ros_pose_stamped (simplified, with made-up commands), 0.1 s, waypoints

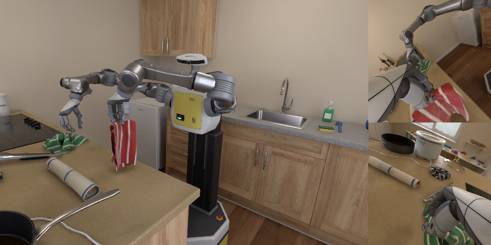R 675 -313 1032, -17 21 -96, 99 0 -17, 24, tips 15 30 134, 25 70 136, 7 71 136, -11 71 131. L 646 33 1127, 0 -1 -100, 8 100 -1, 0, tips 18 -45 133, 25 -60 136, 7 -59 135, -11 -54 131. Base. Camera 1200 784 1400, -77 -58 -28, -61 79 4
right_pose: {position: {x: 0.6750, y: -0.3130, z: 1.0316}, orientation: {x: -0.707, y: -0.694, z: -0.013, w: 0.135}}
right_gripper: {position: 0.0241}
right_thumb: {thumb_x: 0.0152, thumb_y: 0.0304, thumb_z: 0.1344}
right_index: {index_x: 0.0251, index_y: 0.0704, index_z: 0.1358}
right_middle: {middle_x: 0.0065, middle_y: 0.0710, middle_z: 0.1356}
right_ring: {ring_x: -0.0112, ring_y: 0.0710, ring_z: 0.1315}
left_pose: {position: {x: 0.6465, y: 0.0332, z: 1.1267}, orientation: {x: -0.038, y: -0.999, z: 0.005, w: 0.001}}
left_gripper: {position: 0.0000}
left_thumb: {thumb_x: 0.0178, thumb_y: -0.0453, thumb_z: 0.1332}
left_index: {index_x: 0.0249, index_y: -0.0599, index_z: 0.1357}
left_middle: {middle_x: 0.0070, middle_y: -0.0585, middle_z: 0.1353}
left_ring: {ring_x: -0.0112, ring_y: -0.0540, ring_z: 0.1312}
base: {forward: 0.0000, left: 0.0000, turn_left: 0.000}

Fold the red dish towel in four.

right_pose: {position: {x: 0.6752, y: -0.3132, z: 1.0321}, orientation: {x: -0.707, y: -0.694, z: -0.012, w: 0.136}}
right_gripper: {position: 0.0244}
right_thumb: {thumb_x: 0.0155, thumb_y: 0.0304, thumb_z: 0.1344}
right_index: {index_x: 0.0250, index_y: 0.0712, index_z: 0.1360}
right_middle: {middle_x: 0.0064, middle_y: 0.0716, middle_z: 0.1359}
right_ring: {ring_x: -0.0111, ring_y: 0.0705, ring_z: 0.1314}
left_pose: {position: {x: 0.6521, y: 0.0570, z: 1.1280}, orientation: {x: -0.039, y: -0.999, z: 0.004, w: 0.001}}
left_gripper: {position: 0.0009}
left_thumb: {thumb_x: 0.0188, thumb_y: -0.0563, thumb_z: 0.1292}
left_index: {index_x: 0.0234, index_y: -0.0513, index_z: 0.1326}
left_middle: {middle_x: 0.0065, middle_y: -0.0556, middle_z: 0.1338}
left_ring: {ring_x: -0.0112, ring_y: -0.0550, ring_z: 0.1312}
base: {forward: -0.0060, left: -0.0209, turn_left: 0.000}
